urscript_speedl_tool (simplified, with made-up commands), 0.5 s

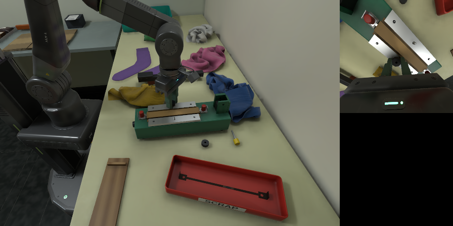R -10 435 488, 0 100 0, -59 0 -81, 23. Base. Camera 529, -3 71 71, 100 4 0

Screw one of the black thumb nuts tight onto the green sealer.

speedl(in_tool([0.000, 0.000, 0.001, 0.00, 0.00, 1.44]), a=5)
rq_move(255)
set_base([0.000, 0.000, 0.000])
